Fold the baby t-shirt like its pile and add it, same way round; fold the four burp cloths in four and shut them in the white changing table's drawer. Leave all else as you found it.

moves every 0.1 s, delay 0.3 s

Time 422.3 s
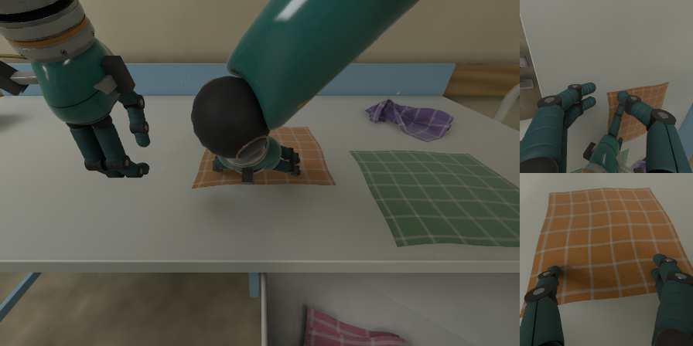C534 R496559343506569572600496495126t500425645i512574647m488574646e544465287 L458538322500592539500461592030t500524646i512477647m488477647e402440275 E500534

R500502501 B498500500
R500502503m500499501 B496500500
R500502505 B494500500
R500502508 B492500500
R500502510 B489500500
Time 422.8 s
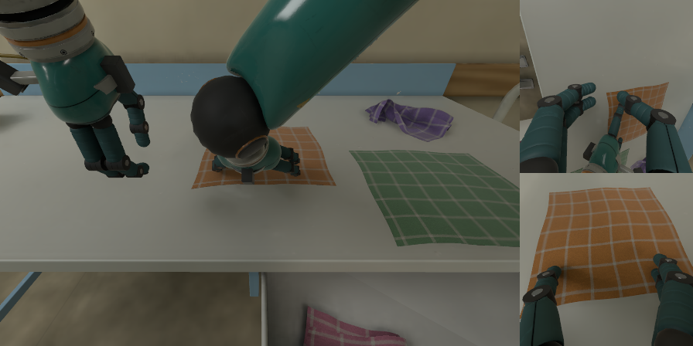C534 R496559343506569572600496496126t500425645i512574647m488574646e544465288 L458538322500592539500461592030t500524646i512477647m488477647e402440275 E500534

R500502511 B487500500
R500502512t500502501 B486500500
R499502513 B486499500
R499502514m500499500 B486499500
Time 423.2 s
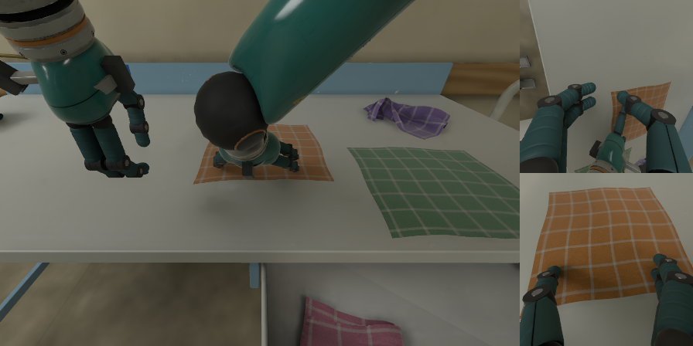C534 R496559347506569572600496495126t500425645i512574647m488574647e544466288 L458538322500592539500461592030t500524646i512477647m488477647e402440276 E500534

R500502514t500501501 B485500500
R500502514e494505498 B485500500
R499502513e494505498 B486500500
R500502512e495506499 B488500500
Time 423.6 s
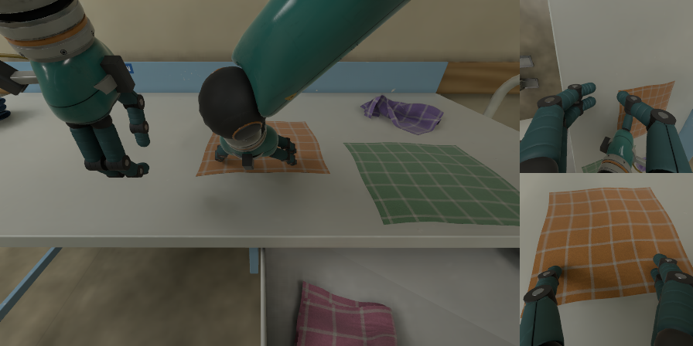C534 R496559354506569572600496495126t500425645i512574647m488574647e543468288 L458538322500592539500461592030t500524646i512477647m488477647e402440276 E500534

R500502510m500501500 B489500500
R500502508 L500500501 B491500500
R500502506 B493500500
R500502504 B496500500
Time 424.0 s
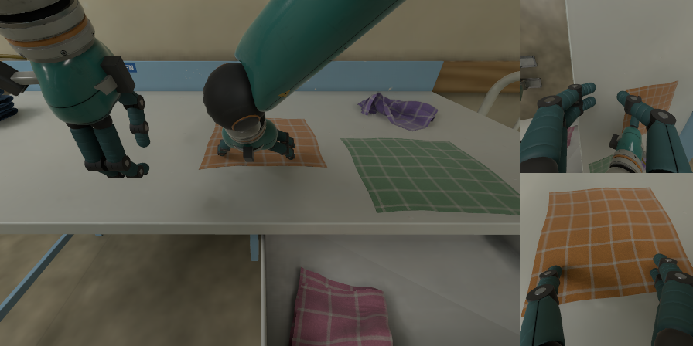C534 R496559359506569572600496495126t500425646i512574647m488573647e541470287 L458538322500592539500461592030t500524646i512477647m488477647e402440276 E500534

Rt500500499
hold
hold
R500502500m500499500
